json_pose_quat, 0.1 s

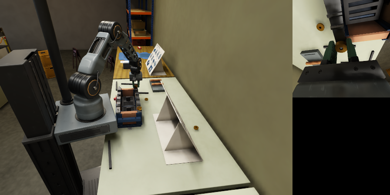R 410 322 139, 0 0 -100, -98 20 0, 27. Base. Camera 97 -736 682, 30 80 -51, 94 -35 2
{"arm": {"position": [0.410, 0.322, 0.139], "rotation": [0.002, -0.632, 0.775, 0.000], "gripper": 0.027}, "base": [0.000, 0.000, 0.000]}

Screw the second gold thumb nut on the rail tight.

{"arm": {"position": [0.410, 0.321, 0.139], "rotation": [0.002, -0.639, 0.770, 0.000], "gripper": 0.040}}
